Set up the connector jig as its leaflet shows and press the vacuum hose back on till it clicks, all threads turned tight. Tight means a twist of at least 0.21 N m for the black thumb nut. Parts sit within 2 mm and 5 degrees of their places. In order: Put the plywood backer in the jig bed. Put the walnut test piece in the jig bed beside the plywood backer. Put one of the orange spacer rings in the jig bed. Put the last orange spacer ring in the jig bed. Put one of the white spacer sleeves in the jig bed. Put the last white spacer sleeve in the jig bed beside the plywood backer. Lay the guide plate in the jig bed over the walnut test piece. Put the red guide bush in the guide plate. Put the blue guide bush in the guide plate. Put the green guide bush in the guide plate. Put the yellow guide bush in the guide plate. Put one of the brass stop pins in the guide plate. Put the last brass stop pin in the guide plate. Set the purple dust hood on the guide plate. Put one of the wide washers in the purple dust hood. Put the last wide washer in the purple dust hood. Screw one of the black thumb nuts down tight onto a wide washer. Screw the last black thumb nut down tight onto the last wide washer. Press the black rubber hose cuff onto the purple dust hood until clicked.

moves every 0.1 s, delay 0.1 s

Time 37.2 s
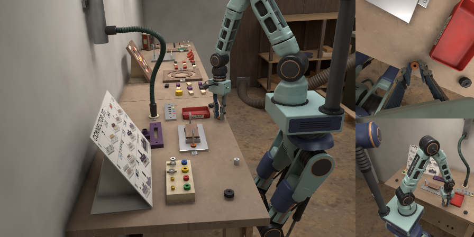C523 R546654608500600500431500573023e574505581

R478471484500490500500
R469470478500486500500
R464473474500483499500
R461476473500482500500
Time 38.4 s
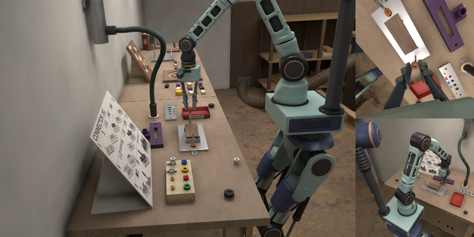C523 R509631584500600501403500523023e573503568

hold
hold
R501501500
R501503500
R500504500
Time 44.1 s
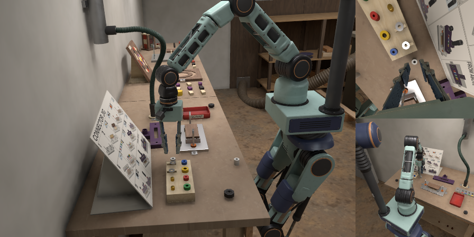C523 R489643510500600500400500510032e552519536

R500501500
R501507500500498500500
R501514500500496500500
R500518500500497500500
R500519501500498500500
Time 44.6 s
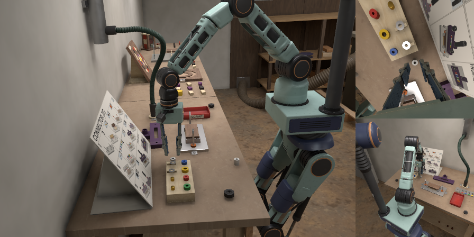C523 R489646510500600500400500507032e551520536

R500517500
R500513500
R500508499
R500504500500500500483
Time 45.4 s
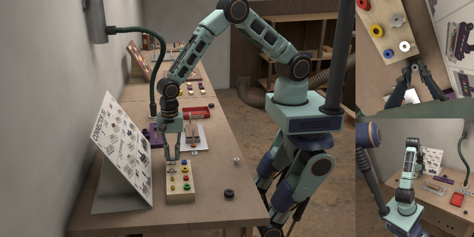C523 R489655510500600500400500504020e548525535

hold
R500500500500500500494
hold
hold
R500497500
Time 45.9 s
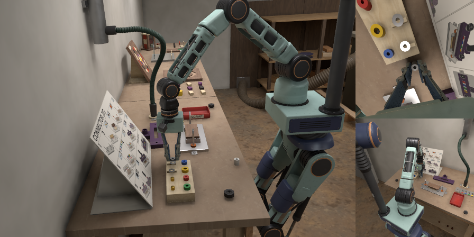C523 R489655510500600500400500503019e548525535

R501493501
R503486504
R506481509500499500500
R512475517500498500500
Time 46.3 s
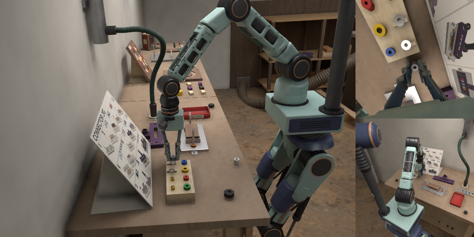C523 R489652511500600500400500503019e549522536

R518472525
R521470530500498500500
R523472532
R523474532501498499500
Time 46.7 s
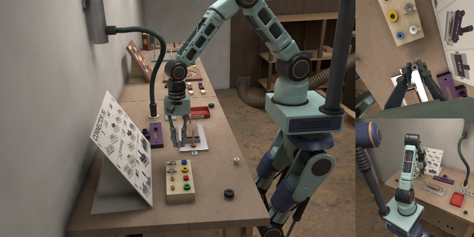C523 R497640520499600500400499501019e559512543

R522477531501498499500
R519483527501498499500
R516490522
R510499514501499499500
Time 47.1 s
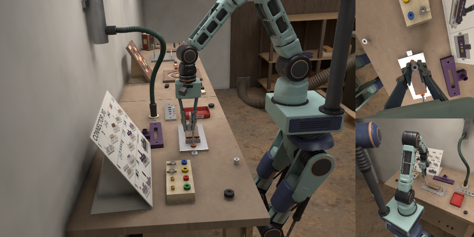C523 R507630533499600500400499498019e572503551

R505504507
R501504503
hold
hold
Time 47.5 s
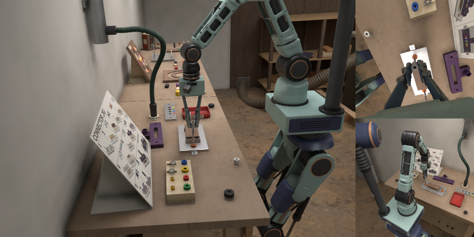C523 R510630537500600501400500497019e574502552

hold
R500501500
R500503500
R500504500499500500500
R500504500
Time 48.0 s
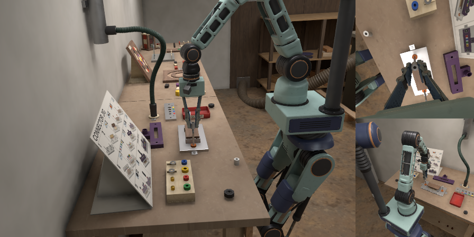C523 R510631537500600501400500497019e574502552

R500505500
R500505500
hold
hold
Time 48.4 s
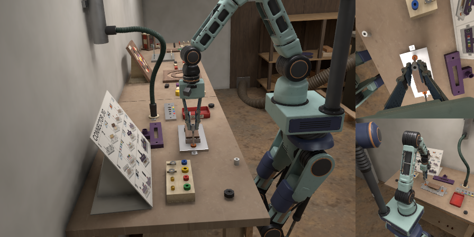C523 R510633537500600500400500497019e572502552

hold
R500505500
R500511500
R500512500
R500510500
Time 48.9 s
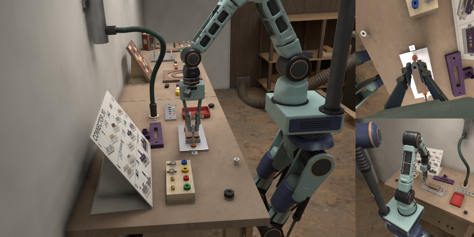C523 R510635537500600500400500497019e571503552

R500506500
hold
hold
R501503499
R501501499
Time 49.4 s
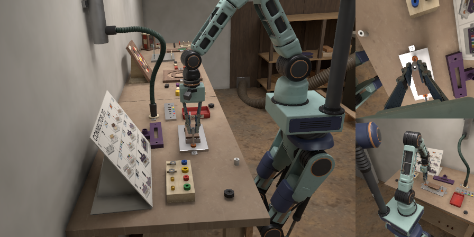C523 R510637537499600500400499497019e570504552

R501501500
R500501501
R499501501
R498501500
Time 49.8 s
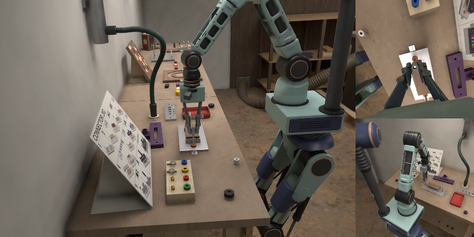C523 R510637537499600500400500497019e570504552

hold
R500501498
R501501499
R502501500
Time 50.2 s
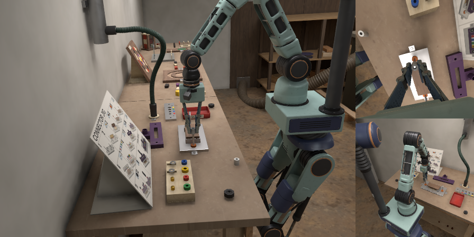C523 R510637537500600500400500497019e570504552

R500501501
R500503501
R499503500
hold
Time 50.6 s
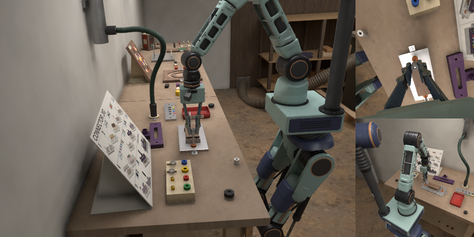C523 R510638537500600500400500497019e569504552

R500500500
hold
R500501500
R500507500
R500514500
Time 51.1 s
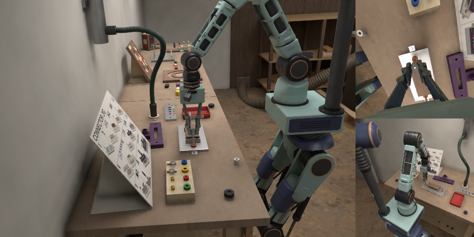C523 R510638537500600500400500497019e569504552

R500521500
R500524500
R500520500
R500513500
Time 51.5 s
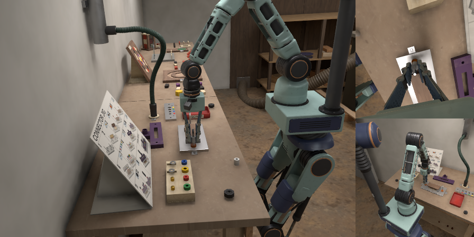C523 R510648537500600500400500497019e563508551

R501507500
hold
hold
R500500500500500500510
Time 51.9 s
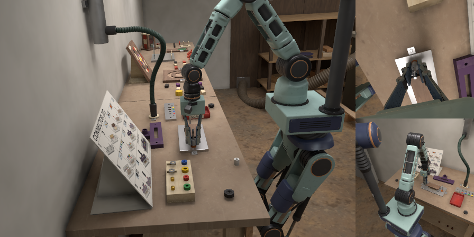C523 R510650537499600500400499497019e561509550

R500500500500500500509
hold
hold
R500498500
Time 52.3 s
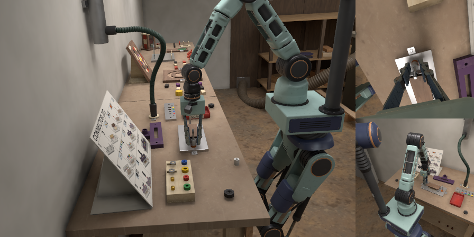C523 R510650537499600500400500497028e561509550

R500494500
R500487500
R500478499
R500473495
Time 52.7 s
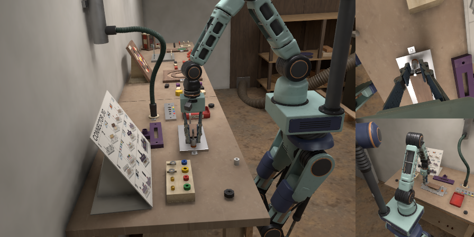C523 R510646537499600500400499497028e563508551

R501473488
R502479478500500500505
R503487469
R510494465
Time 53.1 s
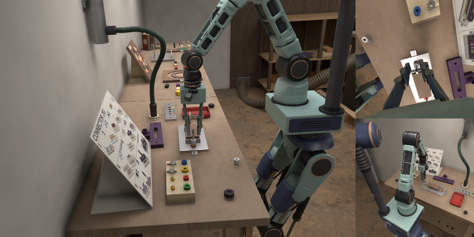C523 R511635530499600500400499497031e570504550

R521498466500501499500
R532501470500502500500
R542504474500502500500
R547505478500502500500
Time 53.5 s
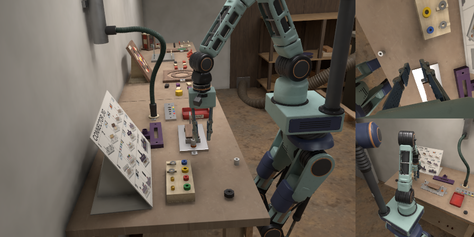C523 R521635515499600501400499499033e574502544

R550507481500502499500
R548509484500502499500
R544511486499502500500
R535513489
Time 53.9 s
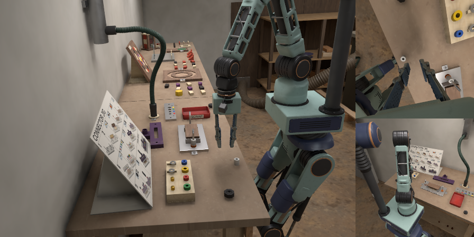C523 R539638507499600501400499501033e583499541

R522514493500501499500
R509511497
R503505499
hold
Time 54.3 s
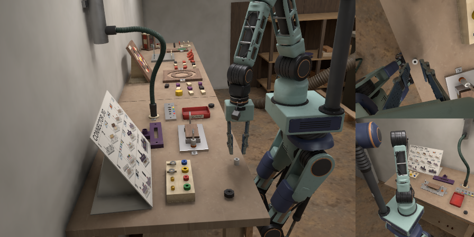C523 R549643503499600501400499503033e584500538

hold
R499500500
hold
R500502500
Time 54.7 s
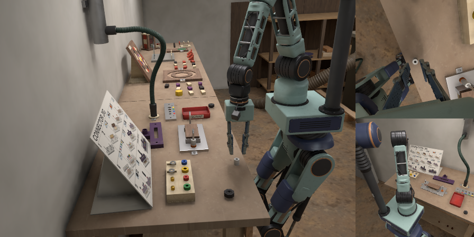C523 R549643503499600500400499503033e583500538

R499511500500501500500e495505491
R498520500500502500500
R499523500
R499521501
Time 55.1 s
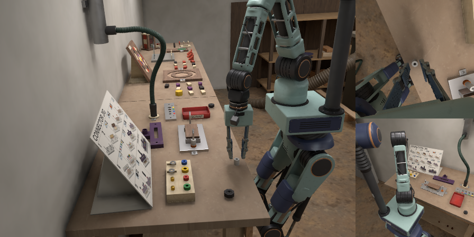C523 R549649503500600500400500505033e581502534

R500514501
R500507500500500500482
hold
R500501499500498501500
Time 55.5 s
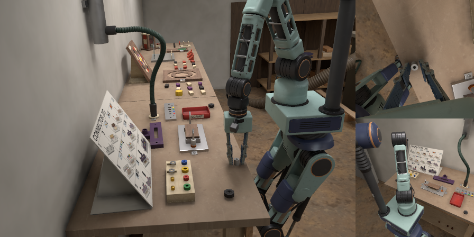C523 R549655504500600501400500505025e576505530

hold
R500500500
R500500500500500500495
hold
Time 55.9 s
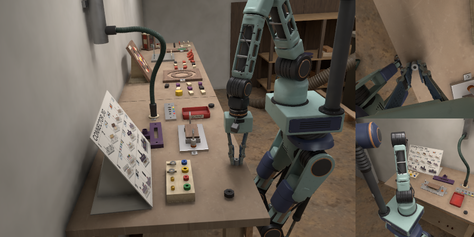C523 R549655503499600501400499503019e576505530

hold
R500496501
R499492503
R493487512
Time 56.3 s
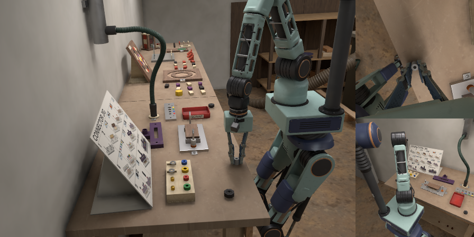C523 R549653504499600501400499503019e577505531

R487483524
R481481535500501499500
R477481542
R474483545500501500500
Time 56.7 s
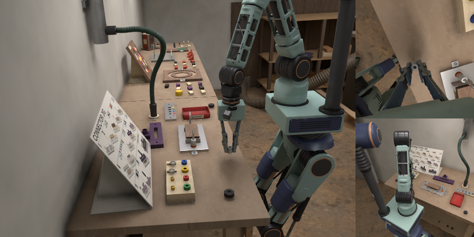C523 R543646516500600500400500504019e580501540

R474484546
R474485547501501500500
R474486546501502500500
R474486546
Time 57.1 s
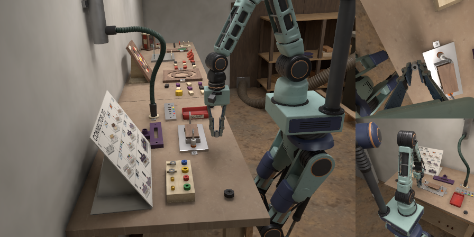C523 R533639537500600500400500506019e582498551

R473486547501501501500
R474487547
R474488546501501500500
R474489546501502500500
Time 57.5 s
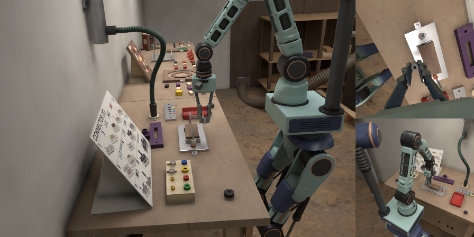C523 R523634555500600500400500507019e582498558

R474490546
R476492544
R478495540501501500500
R483501529
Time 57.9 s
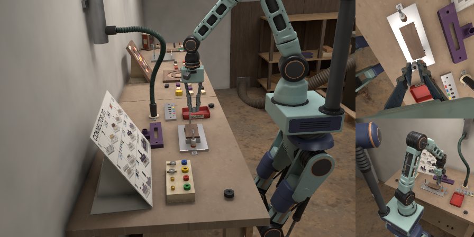C523 R513629576500600500400500509019e577500564

R491505516
R496504506500500501500
hold
R500500500
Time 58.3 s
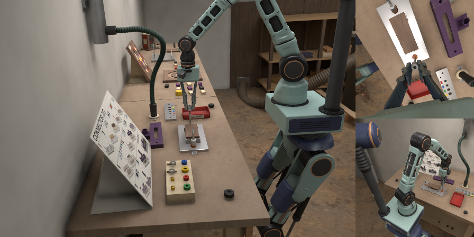C523 R509630585500600501400500510019e573503568

hold
hold
R500501500
R500502500
R500503500
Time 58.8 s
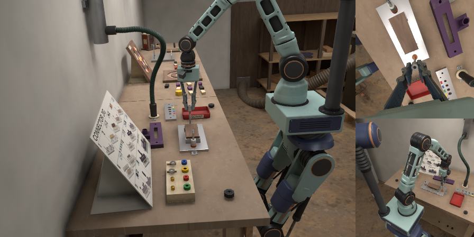C523 R509630585500600501400500510018e573503568

R500504500
R500505500
R500505500
R500503500
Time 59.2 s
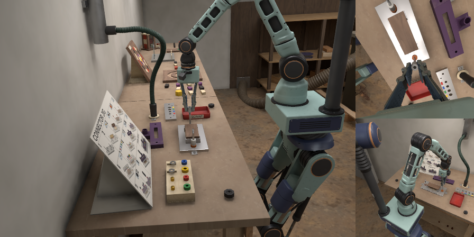C523 R509632585500600501400500510018e572503568

hold
hold
R500505500
R500511500
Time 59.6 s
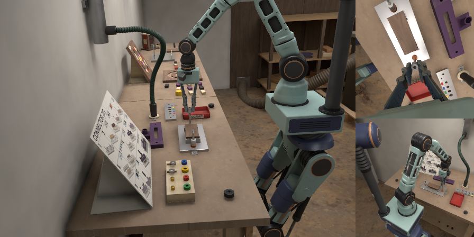C523 R509633585500600501400500510018e572504568

R500512500
R501510500
R501506500
hold
